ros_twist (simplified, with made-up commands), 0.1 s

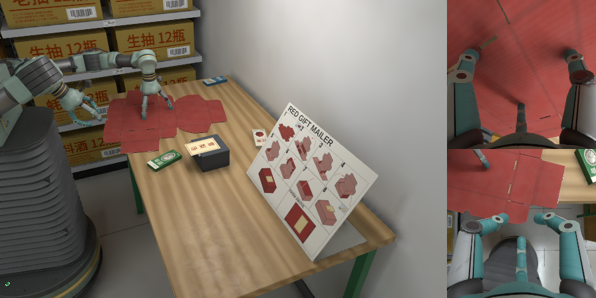R 407 -9 119, 56 12 -82, -22 -93 -29, 50, tips 0 -33 147, 28 16 146, -28 16 146. L 627 217 15, 0 0 -100, 100 -1 0, 142, tips 0 82 147, 72 -42 146, -71 -42 147. Base. Camera 680 -1291 828, 15 80 -58, 98 -18 0

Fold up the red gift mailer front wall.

right_twist: {linear: {x: 0.000, y: 0.000, z: 0.000}, angular: {x: 0.00, y: 0.00, z: 0.00}}
right_gripper: {position: 0.050}
right_thumb: {thumb_x: 0.000, thumb_y: 0.000, thumb_z: 0.000}
right_index: {index_x: 0.000, index_y: 0.000, index_z: 0.000}
right_middle: {middle_x: 0.000, middle_y: 0.000, middle_z: 0.000}
left_twist: {linear: {x: 0.001, y: 0.000, z: -0.031}, angular: {x: 0.00, y: 0.00, z: 0.00}}
left_gripper: {position: 0.133}
left_thumb: {thumb_x: 0.000, thumb_y: 0.000, thumb_z: 0.000}
left_index: {index_x: 0.000, index_y: 0.000, index_z: 0.000}
left_middle: {middle_x: 0.000, middle_y: 0.000, middle_z: 0.000}
cmd_vel: {linear: {x: -0.003, y: -0.001}, angular: {z: 0.00}}
